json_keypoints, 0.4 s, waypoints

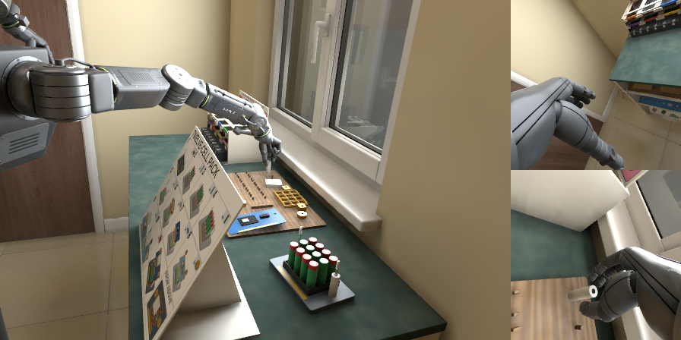R 676 -486 57, -4 -17 -99, 98 -19 0, 30, tips 12 18 104, 20 60 105, 5 61 105, -8 33 56, -18 33 50. L 446 228 348, 0 0 -100, -100 0 0, 81, tips 13 10 103, 18 -89 104, 3 -90 105, -11 -90 102, -24 -88 86. Base. Camera -478 -746 500, 90 24 -38, 28 -96 6
{"right": {"points": [680.1, -465.6, 174.9, 651.5, -481.1, 56.8, 700.2, -490.4, 56.6], "thumb": [12.3, 18.4, 104.4], "index": [20.4, 60.3, 105.2], "middle": [4.9, 60.9, 105.4], "ring": [-8.4, 33.5, 55.9], "little": [-18.1, 33.4, 49.9]}, "left": {"points": [446.7, 228.5, 467.7, 396.2, 228.4, 347.8, 496.8, 228.5, 347.6], "thumb": [12.6, 10.3, 103.3], "index": [17.8, -89.1, 104.2], "middle": [3.4, -89.6, 105.2], "ring": [-10.6, -90.1, 102.1], "little": [-23.7, -87.9, 85.7]}, "base": [0.0, 0.0, 0.000]}

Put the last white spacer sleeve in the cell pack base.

{"right": {"points": [679.7, -466.6, 174.7, 653.0, -482.6, 56.6, 697.8, -491.1, 56.4], "thumb": [12.3, 21.4, 104.5], "index": [19.4, 57.3, 105.2], "middle": [4.9, 57.9, 105.4], "little": [-17.6, 33.4, 49.1]}, "left": {"points": [446.6, 228.6, 467.7, 396.0, 228.5, 347.8, 496.6, 228.6, 347.6]}, "base": [0.1, 0.0, 0.000]}
